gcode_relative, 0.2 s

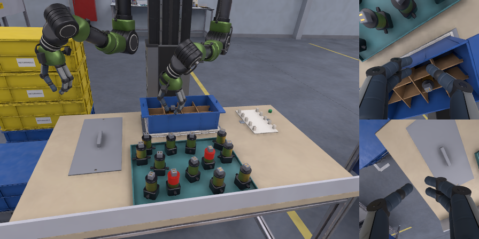R 343 -461 222, 0 0 -100, 45 89 0, 21, tips 0 -20 146, 12 18 146, -12 18 146. L 361 -56 127, 3 6 -100, -55 -83 -7, 25, tips 0 22 145, 12 -21 147, -12 -21 147. Base. Camera 1145 -202 561, -83 19 -52, 19 98 5

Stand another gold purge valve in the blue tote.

T1 G91 G1 X0.0 Y0.0 Z0.0 A0.0 B0.0 C0.0 S21.6
T2 G91 G1 X45.6 Y-7.8 Z-2.6 A-1.0 B0.1 C-6.6 S25.4
